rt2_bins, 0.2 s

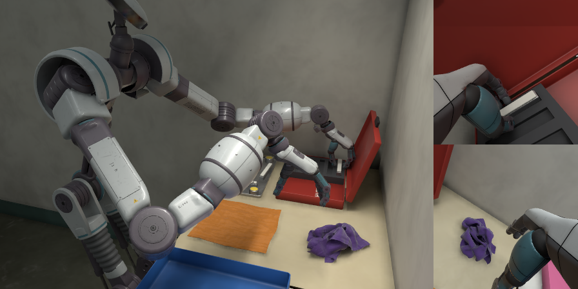R 695 -16 213, 0 0 -100, 100 0 0, 119, tips 21 -14 152, 30 130 154, 6 130 155. L 809 602 59, 0 0 -100, -100 1 0, 26, tips 22 -35 153, 31 -81 154, 5 -81 155. Base. Camera 785 -1063 802, -30 87 -38, 94 33 0

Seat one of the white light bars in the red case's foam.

0 128 128 128 128 128 128 0 128 128 128 128 128 128 128 128 128 127 127 136 128 128 128 197 128 128 128 128 129 128 128 128 128 128 128 128
